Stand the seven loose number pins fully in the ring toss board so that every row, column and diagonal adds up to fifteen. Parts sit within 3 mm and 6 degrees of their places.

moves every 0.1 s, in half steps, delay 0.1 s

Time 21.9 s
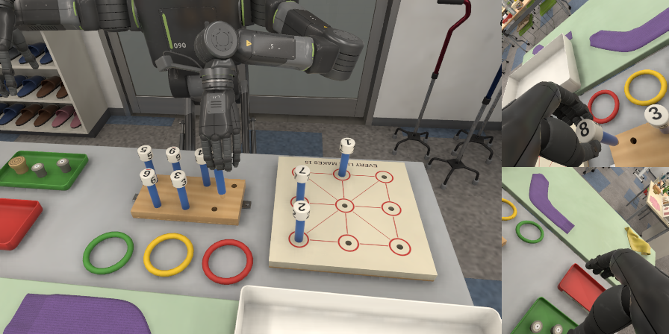C542 R370590427500600500501500400096t515488623i521606624m504606625r487607622l472604602e317579497 L478617387500600500499500600025t516474625i521433626m503434625r488422622l473420609e547591445

L604430508e561474541
L602430510e558474543
L602434512
L607450515
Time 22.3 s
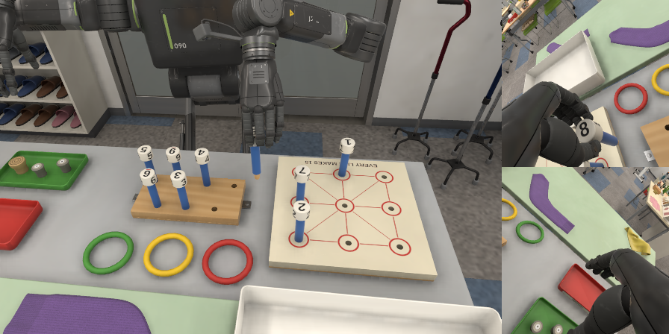C542 R370590427500600500501500400096t515488623i521606624m504606625r487607622l472604602e317579497 L498603388500600500499500600025t516474625i521433626m503434625r488422622l473420609e560585453

L614468518
L618484521
L619496523
L616514528
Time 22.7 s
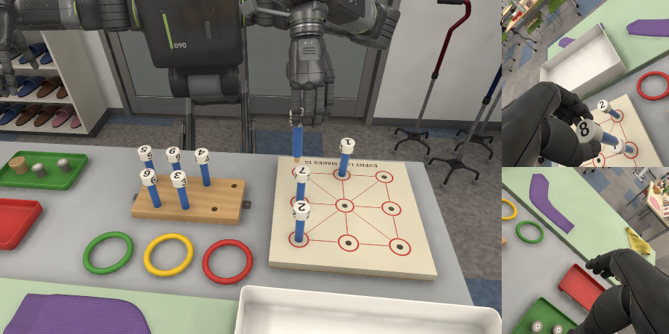C542 R370590427500600500501500400096t515488623i521606624m504606625r487607622l472604602e317579497 L520596391500600500499500600025t516474625i521433626m503434625r488422622l473420609e571584464

L610530529e553512583
L606544532
L602550532
L601554535
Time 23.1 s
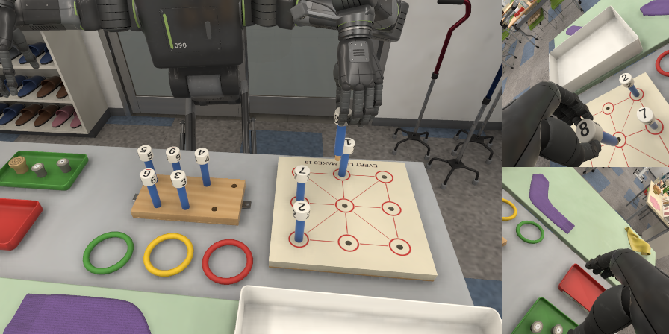C542 R370590427500600500501500400096t515488623i521606624m504606625r487607622l472604602e317580497 L543602397500600500499500600025t516474625i521433626m503434625r488422622l473420609e582587481

L599554537
L598554539
L594554540
L579552537
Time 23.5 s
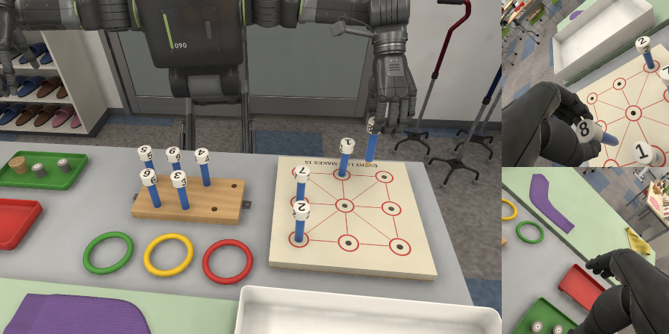C542 R370590427500600500501500400096t515488623i521606624m504606625r487607622l472604602e317580497 L563613404500600500499500600025t516474625i521433626m503434625r488422622l473420609e588589498

L561550530
L537544519
L518536509
L504522501
